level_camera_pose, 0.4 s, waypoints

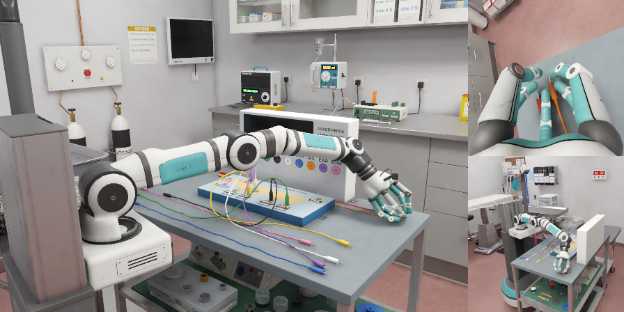R 511 509 1188, 60 73 -32, -64 68 35, 32, tips 0 -23 147, 23 -7 147, 14 19 147, -15 20 146, -22 -7 147. Base. Camera 537, -1 26 97, 100 2 0
R628627547560573468436568535032t500500500i500500500m500500500r500500500l500500500 B500500500

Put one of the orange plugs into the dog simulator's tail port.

R628628547560573468436568535024t500504499i496501499m497496498r503497499l505502498
